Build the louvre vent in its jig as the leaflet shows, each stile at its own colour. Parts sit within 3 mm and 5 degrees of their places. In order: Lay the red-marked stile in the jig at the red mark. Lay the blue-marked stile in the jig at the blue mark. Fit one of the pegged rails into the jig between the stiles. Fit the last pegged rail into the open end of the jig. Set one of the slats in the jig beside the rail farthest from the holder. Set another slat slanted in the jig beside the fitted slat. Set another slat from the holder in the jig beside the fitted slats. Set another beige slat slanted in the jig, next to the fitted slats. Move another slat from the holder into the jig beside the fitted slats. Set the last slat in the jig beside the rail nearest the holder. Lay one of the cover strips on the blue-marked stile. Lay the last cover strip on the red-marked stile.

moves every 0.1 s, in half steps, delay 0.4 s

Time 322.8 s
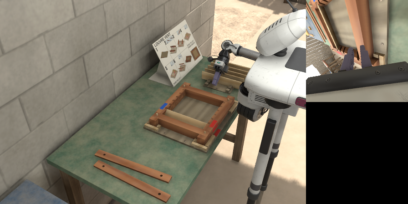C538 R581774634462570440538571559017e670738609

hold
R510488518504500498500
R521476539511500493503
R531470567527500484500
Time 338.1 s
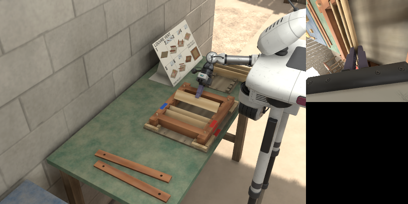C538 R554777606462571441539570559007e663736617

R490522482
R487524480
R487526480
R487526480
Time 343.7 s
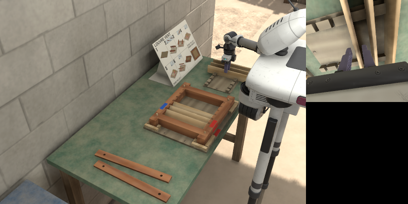C538 R611788691501600500555500584026e661725616

R500496500
R500476500
R496454495499500502500
R478444467491500506500
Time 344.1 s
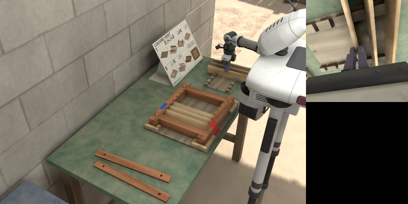C538 R611788692501600500555500584007e660726616

R457448437482500510500
R440462411474500515500
R429476394469500519500
R425484387468500520500
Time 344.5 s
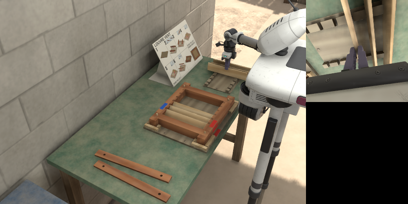C538 R611782691500600499555501584007e660723616

R424484384468500520500
R424482384467500519500
R424482384466500521500e507516500
R423482386466500521500
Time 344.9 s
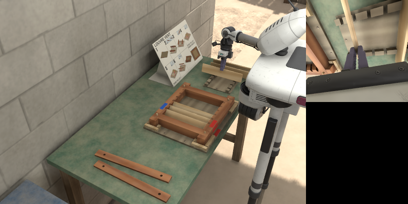C538 R598775672489598482554522582007e662721614

R425482387467500522500
R425484390468500520500
R429492394471500517500
R438508407477500514500
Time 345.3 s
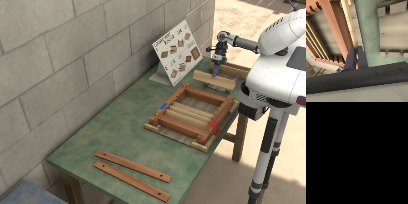C538 R584772651477590463549543575007e664724613

R450524422485500509500
R465534443491500506500
R475534461
R487522483
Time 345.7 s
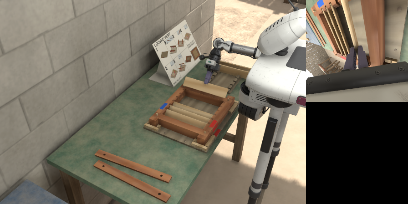C538 R567769626465575444541566563007e665730614

hold
R500500500
hold
R498500499
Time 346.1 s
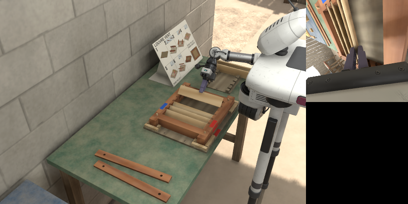C538 R560776616462571440539571559007e665736615

R496504495
R495510490503502499500
R491514487
R492514486
R491516487
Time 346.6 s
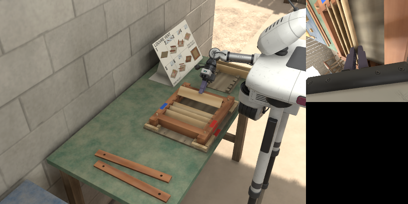C538 R559776615462571440539571559007e665737616

R492516486
R489520484
R487522480
R487526480
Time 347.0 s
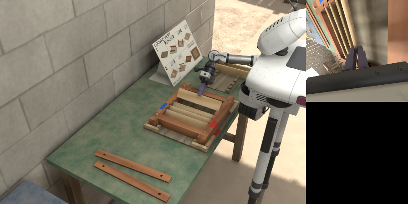C538 R558778613462571441539570560007e664737616

R488524478
R488522481
R491518485e492498505
R495510492
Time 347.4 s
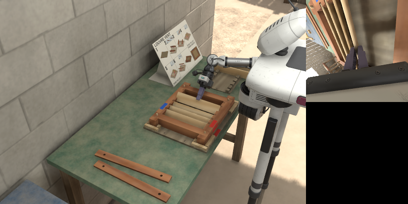C538 R556782610462571441539570560007e664739617

hold
R500500500
hold
R500500500500500500510
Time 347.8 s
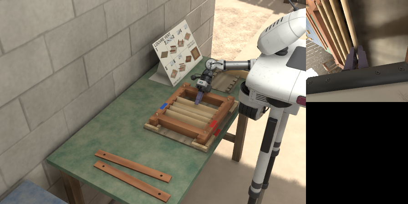C538 R553787605462571441539570560007e662740618

hold
hold
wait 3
R502498501
R509484513
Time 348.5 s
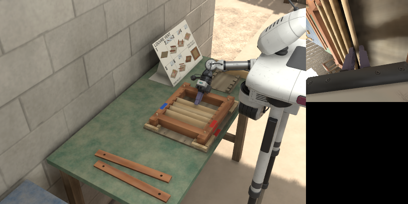C538 R553788605462571441539570560017e662739618

R519468531
R534456554504500498500
R549456576509500494503
R560464592516500489500
R568476602520500487500
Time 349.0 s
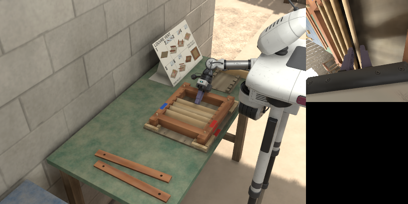C538 R554785607462571441539570560017e663739617

R571482608523500486500
R574484612524498484505
R574484612525498483500
R574482612525500483500
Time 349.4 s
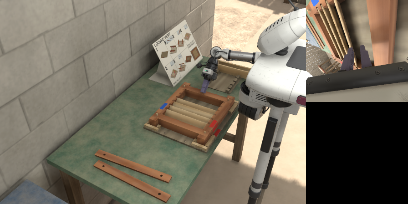C538 R565777623466578448543563565017e665733614

R574482615525500483500
R574484615524500484503
R574484615524500484500
R575484613525500483500
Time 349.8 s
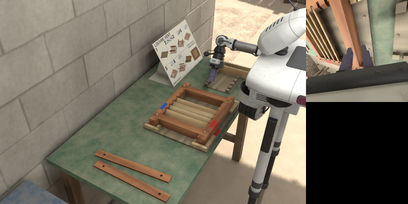C538 R581773646475589461548546574022e666726613

R574482615527500484500
R574482615527500484500
R573488609524500484500
R565496600521498485503
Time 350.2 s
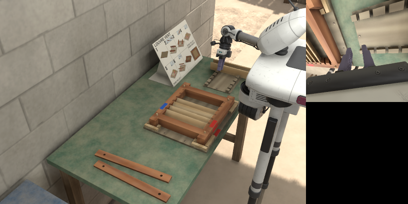C538 R596770670485596476553528580025e662721614

R548510575517498487500
R530520547513500491500
R514518523
hold
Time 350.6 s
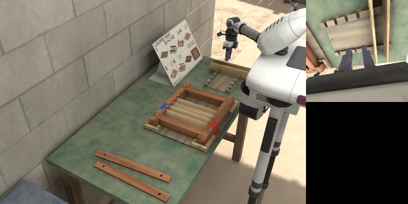C538 R612766692495600492555509583025e657718617

hold
hold
hold
hold
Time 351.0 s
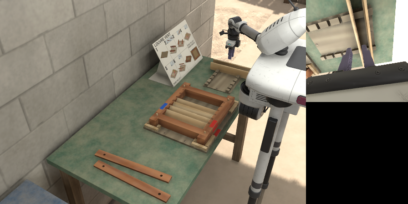C538 R617769700500600499555501584025e654719619

hold
R500516500
R500532500
R500548500
R500556500
R500562500
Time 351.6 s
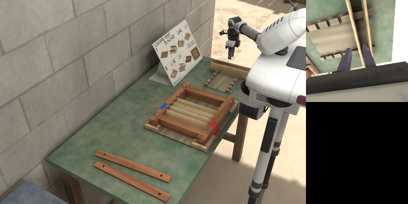C538 R617769701500600499555500584028e654719619

R500560500
R500548500
R500534500500500500472
R500518500
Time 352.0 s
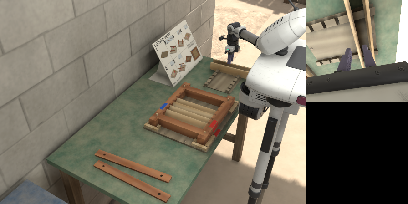C538 R617778701500600499555500584028e655723619

hold
hold
hold
hold
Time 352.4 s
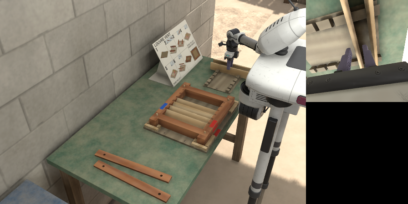C538 R617789701500600499555501584028e656728620

R500496500
R500476500
R496454495
R478444467492500505500
R458448436484500511500e508472486
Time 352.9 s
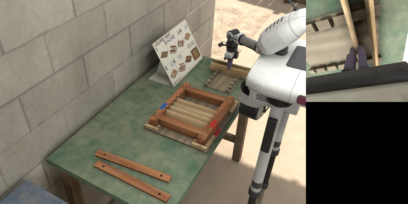C538 R617789701500600499555500584007e656729620

R439462410476500516500e515482483
R429474392469500519500e518496486
R424482384467500519500e519506488
R424484384466500521500e518510490
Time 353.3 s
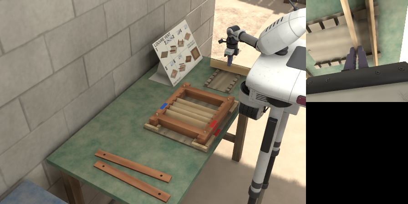C538 R616781698499600497555503584007e657725619

R422484383466500521500
R422482383467500522500
R422482383467500522500
R423480386466500521500
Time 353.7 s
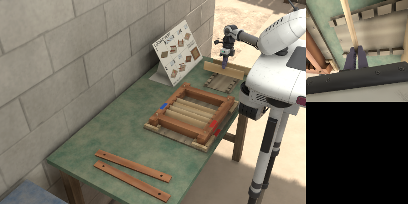C538 R601775678487597479553524581007e660723616

R425484390467500519500
R429490394472500518500
R439508405479500515500
R448524421485500509500e503526502
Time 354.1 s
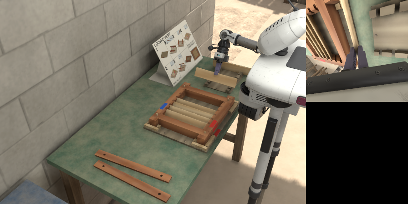C538 R585771654473587459548549573007e664726614

R462534443
R475534461496502502500
R487522480
hold
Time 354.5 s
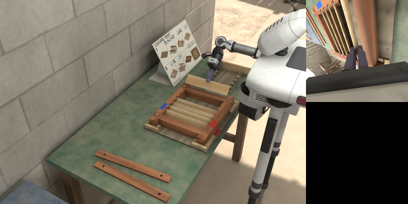C538 R572769635465575444541566563007e665733614

R500500500
hold
R500500500
R496504495500498500500
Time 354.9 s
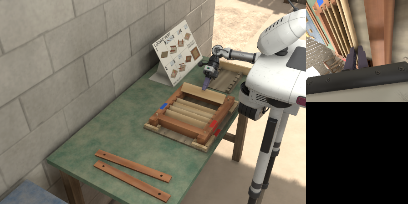C538 R565776623462571441539571559007e666736615

R493510489
R492514486
R491514487
R491516487
R491518485
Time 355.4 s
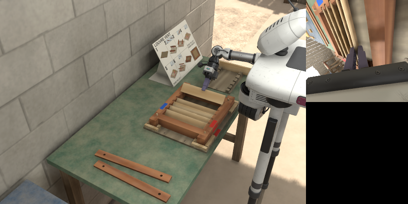C538 R564777623462571440539571559007e666736615

R490522482
R488524481
R485526479
R486526477
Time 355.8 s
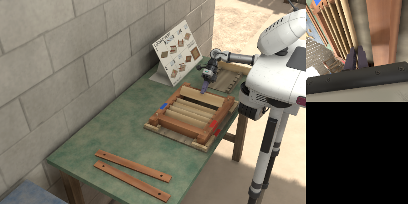C538 R562780620462571440539571559007e665738615

R488524481
R491518485
R494512491
hold
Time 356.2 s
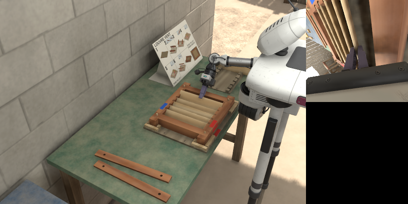C538 R560785616462571440539571559007e665740616

hold
hold
R502500501500500500510
hold
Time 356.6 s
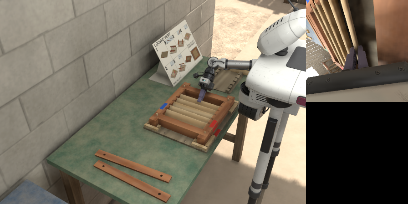C538 R558789613462571440539571559007e664742616

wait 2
R500500500
hold
R503492507
R512478519
R524464536503500499500
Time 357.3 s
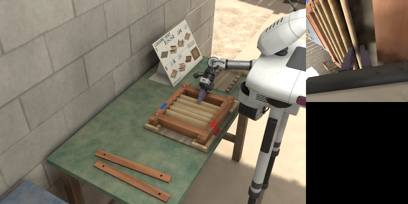C538 R558789613462571440539571559017e664742616

R536456556507500497500
R546460574510500495500
R556468587514500490500
R563478596517500487503
R567482601520500487500
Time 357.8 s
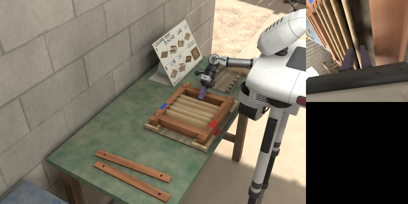C538 R561785617462571441539570560017e665740616

R567482603523500486504
R567482603523500486500e488460500
R567482603523500486506
R569484605523500486500
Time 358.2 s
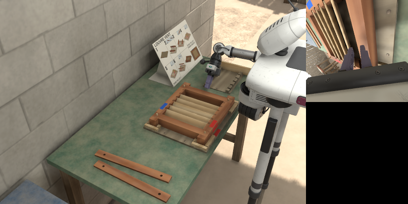C538 R572778634467579448543562566017e666733614

R568484606524500484500
R568482606524500484500
R569482605524498484500
R569482605523500486500
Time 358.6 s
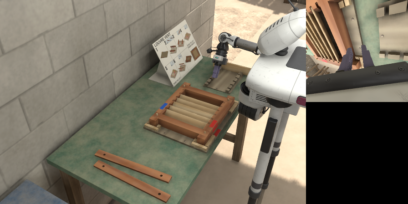C538 R586774655475588461549547574023e664726614

R568482606523500486503
R568482606524500484500
R566486602522500483504
R560492596521500485500
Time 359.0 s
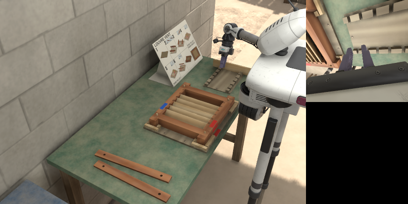C538 R601770677484596476552529580023e659721616

R550504578518500490500
R533516553514500492500
R519520531
hold
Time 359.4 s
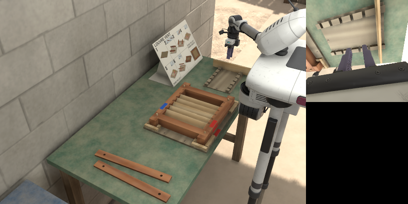C538 R615766698494599490555511583027e651719620

hold
hold
hold
R500516500
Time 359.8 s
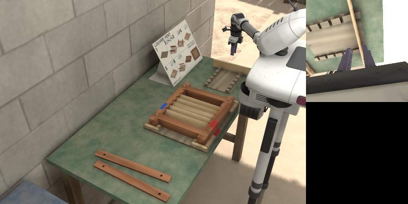C538 R623768710500600499555501584027e646721624

R500532500
R500550500
R500558500501498498500
R500562500
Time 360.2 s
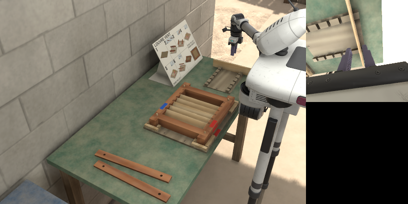C538 R623768710500600499555501584027e646721624

R500558500500500500500
R500546500
R500534500500500500473
R500518500
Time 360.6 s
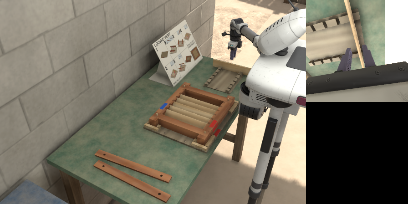C538 R623777710500600500555500584027e648725624

hold
hold
hold
hold
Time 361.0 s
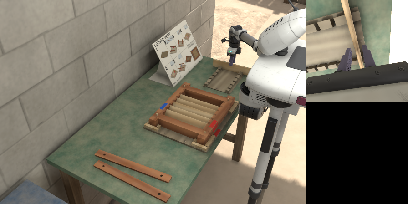C538 R623787710500600500554500584027e650730624

R500496500
R500476500
R496454495499500502500
R478444467491500506500
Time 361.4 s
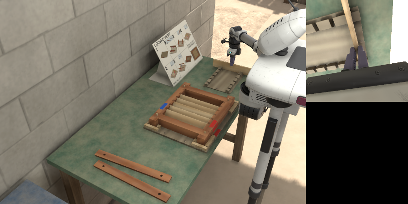C538 R623788710501600500554500584007e650730624

R456448435482500510500
R438462407474500515500
R429474392469500519500
R426482385468500520500e532496480
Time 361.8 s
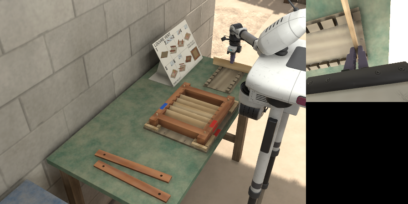C538 R623782709500600499554501584007e649728624

R422484383468500520500
R423482381466500521500
R422482383466500521500
R422482383466500521500
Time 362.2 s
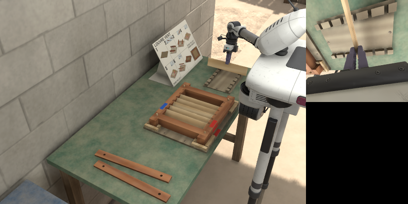C538 R609775690489598482553522582007e654725620

R422482383467500519500
R425484387468500520500
R430492393471500520500e520526491
R439508405477500514500e516528493
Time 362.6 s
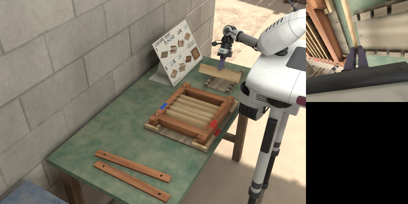C538 R593771666475589461548546574007e660726617

R448524421485500509500e512528496
R461534442491502506500
R475534461496502502500
R488522481
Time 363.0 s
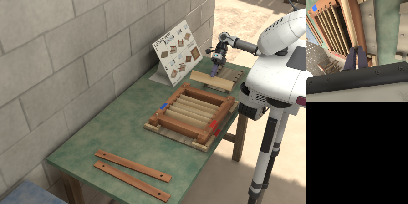C538 R580769646465577446542564564007e664731615

R497508493
hold
hold
R496504495
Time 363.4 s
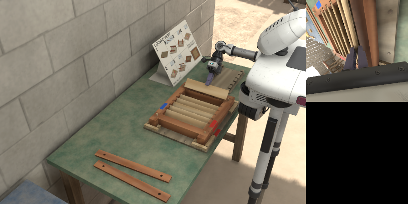C538 R571775633462571440539571559007e666736615

R493510489503498499500
R491514485
R491514485
R491518485
R491518485
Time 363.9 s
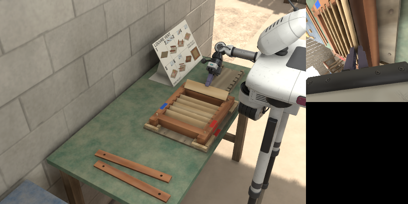C538 R570776632462571441539570559007e666736614

R491518485
R491518485
R494512491
R498504496
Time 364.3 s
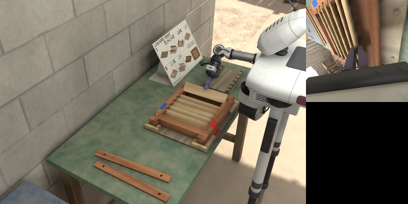C538 R568779629463572441539570560007e666737615

hold
hold
R500500500500500500510
R500500500500500500506
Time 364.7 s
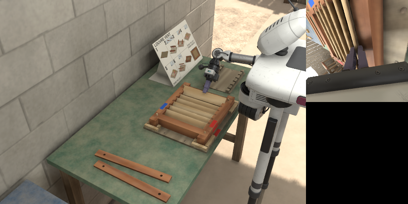C538 R567783626463572441539570560007e666739615

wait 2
R502498504
R508484514
R512468522500500500503
R500460504504500498500
